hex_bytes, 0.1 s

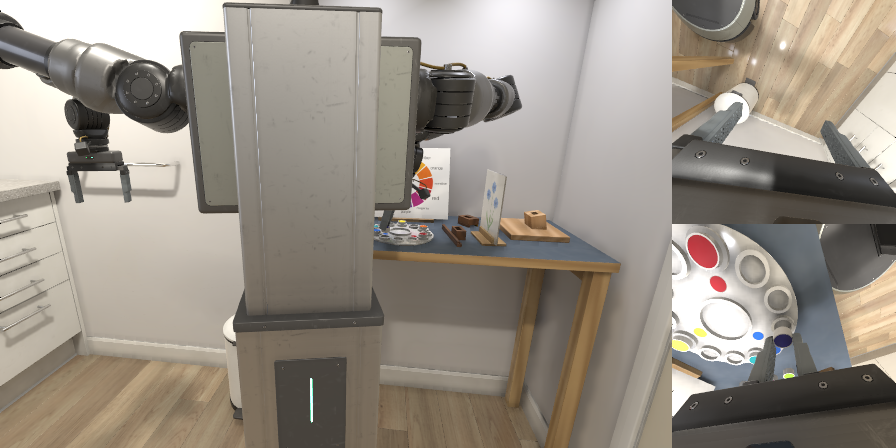R 150 297 1003, -24 97 11, -41 0 -91, 25. L -612 196 895, 0 100 0, -100 0 -9, 110. Base. Camera 1170, 0 28 96, 100 0 0

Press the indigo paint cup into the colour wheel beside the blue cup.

80B809826800800800DFA800800800800800800000800800800
